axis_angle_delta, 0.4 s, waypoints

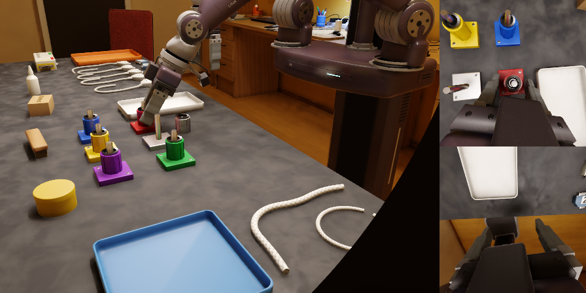R 396 -198 104, 0 0 -100, 0 -100 0, 94. L 647 -60 37, 47 -20 -86, -38 -92 1, 56. Camera 980 721 328, -52 -75 -41, -82 57 0

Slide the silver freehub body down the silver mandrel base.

right position: 0.0 0.0 0.0; rotation: -0.53 -0.84 0.10 0.1
left position: -0.1 0.2 2.8; rotation: 0.02 0.02 1.00 0.2
